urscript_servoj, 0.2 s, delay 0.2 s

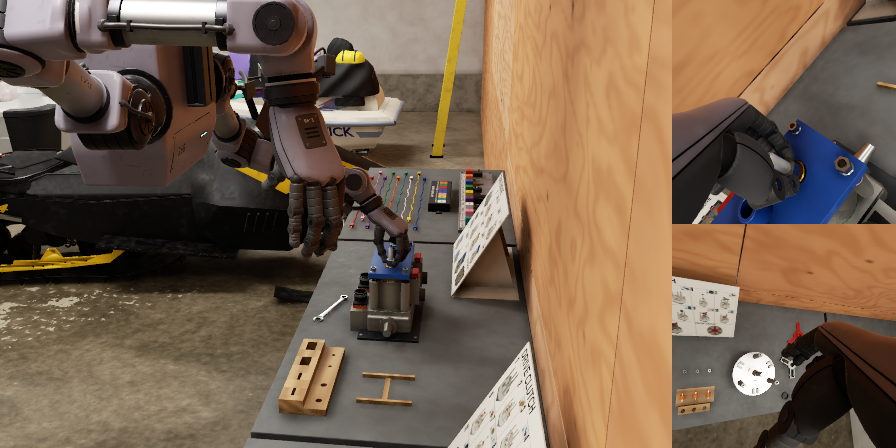R joints 1 118 97 -71 82 -137, 377 -456 1452, -40 23 -89, 71 -54 -46, 96, tips 15 -12 123, 26 105 124, 5 106 125, -16 106 122, -40 102 103. L joints -14 50 90 67 -42 -28, 401 524 994, 0 1 -100, -95 33 0, 14, tips 15 -32 124, 22 -62 125, 5 -61 124, -12 -42 56, -28 -40 51. Torso joints 698. Base. Camera 574 -1330 1753, -16 93 -33, 99 16 -2
servoj([0.0118, 2.0640, 1.6962, -1.2310, 1.4312, -2.3972]) # right
rq_move(0) # right
set_thumb([0.015, -0.012, 0.123]) # right
set_index([0.026, 0.105, 0.124]) # right
set_middle([0.005, 0.106, 0.125]) # right
set_ring([-0.016, 0.106, 0.122]) # right
set_little([-0.040, 0.102, 0.103]) # right
servoj([-0.2468, 0.8794, 1.5742, 1.1646, -0.7285, -0.4872]) # left
rq_move(217) # left
set_thumb([0.015, -0.032, 0.124]) # left
set_index([0.022, -0.062, 0.125]) # left
set_middle([0.005, -0.061, 0.124]) # left
set_ring([-0.012, -0.042, 0.056]) # left
set_little([-0.028, -0.040, 0.051]) # left
set_torso([0.698])
set_base([0.000, 0.000, 0.0000])

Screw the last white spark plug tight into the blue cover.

servoj([0.1389, 0.8117, 1.1774, 1.4635, -1.3589, -1.5177]) # left
rq_move(255) # left
set_thumb([0.016, -0.046, 0.120]) # left
set_index([0.021, -0.053, 0.122]) # left
set_middle([0.005, -0.056, 0.123]) # left
set_little([-0.028, -0.041, 0.051]) # left
set_base([0.000, 0.000, 0.0004])
